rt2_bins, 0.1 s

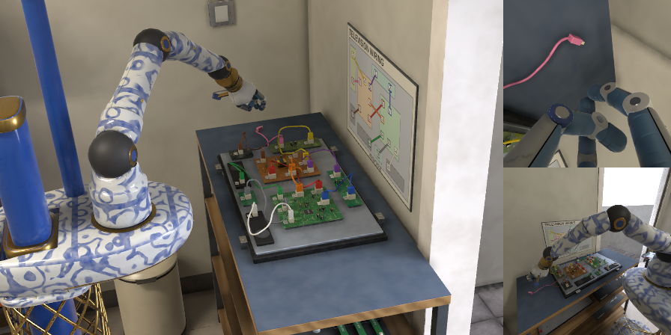R 523 565 104, 52 37 -77, 63 45 64, 16, tips 0 28 102, 8 5 147, -9 5 146. Base. Camera 122 -1495 1053, 15 86 -49, 98 -21 -6

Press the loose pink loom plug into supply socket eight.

0 127 135 120 129 126 128 227 128 128 128 128 128 128 128 128 128 128 128 128
